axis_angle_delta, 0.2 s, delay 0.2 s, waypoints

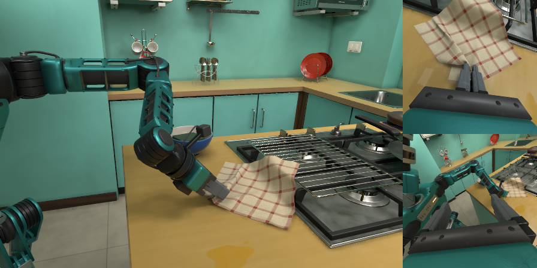R 380 -75 1280, -29 90 -32, 96 28 -8, 94. L 527 342 925, 44 60 -67, 81 -59 1, 8. Camera 742 -168 1272, -44 83 -35, 88 47 2

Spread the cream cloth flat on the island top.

right position: 0.0 0.0 0.0
left position: -2.7 -6.2 -0.2; rotation: 0.73 -0.66 -0.18 2.7; gripper: 0.8
